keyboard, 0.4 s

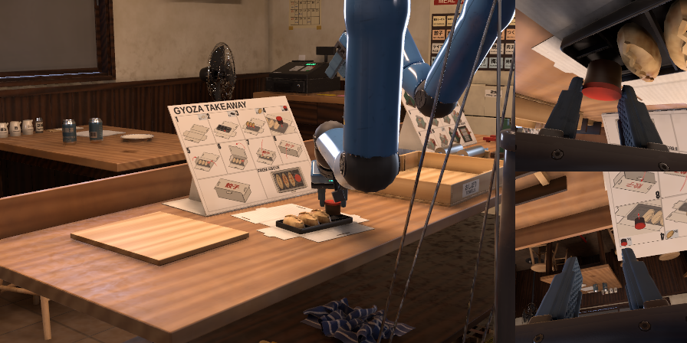R 219 101 1981, -44 77 47, -73 0 -68, 44. L 177 386 1652, 9 75 65, -99 0 14, 39. Base. Camera 1241, 0 19 98, 100 1 0

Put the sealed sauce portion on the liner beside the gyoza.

L> f13 w1 z7
